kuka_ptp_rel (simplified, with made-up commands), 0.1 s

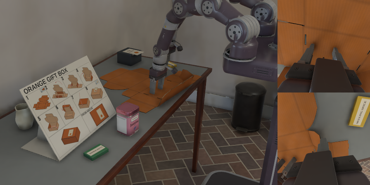R joints 0 61 20 67 -1 24 10, 566 -189 849, 15 0 -99, -16 -99 -2, 0. L joints -18 63 25 68 -3 19 13, 500 49 796, 9 -1 -100, -13 -99 0, 64. Torso joints 786. Base. Camera -267 1573 1579, 45 -78 -43, -87 -50 0

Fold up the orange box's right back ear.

R: PTP_REL {A1 -1.26, A2 -0.08, A3 -0.21, A4 -0.18, A5 -0.22, A6 0.46, A7 1.43}
L: PTP_REL {A1 -0.03, A2 -0.10, A3 0.06, A4 0.09, A5 -0.07, A6 -0.07, A7 0.10}
L: GRIP(64.0)
